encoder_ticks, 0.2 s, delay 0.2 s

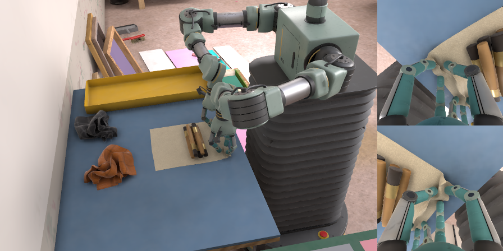R joints 92 16 -109 119 -123 86 79, 369 -19 15, 0 1 -100, -100 0 0, 25, tips 0 -14 147, 16 10 146, -25 15 147. L joints 100 31 -120 128 -121 77 75, 369 131 15, 0 0 -100, 100 0 0, 28, tips 0 17 147, 16 -10 147, -26 -14 147. Torso joints 311. Base. Camera 619 1151 961, -10 -78 -62, -98 16 -5
3091,2225,813,3397,651,3030,2943,25,0,-14,147,16,10,146,-25,15,147,3182,2402,679,3503,670,2920,2903,28,0,17,147,16,-10,147,-26,-14,147,311,0,0,2048

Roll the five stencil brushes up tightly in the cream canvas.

3091,2223,809,3382,654,3030,2932,15,0,-6,147,10,5,146,-24,14,147,3180,2400,677,3489,674,2919,2891,18,0,9,147,10,-6,146,-24,-13,147,310,0,0,2048
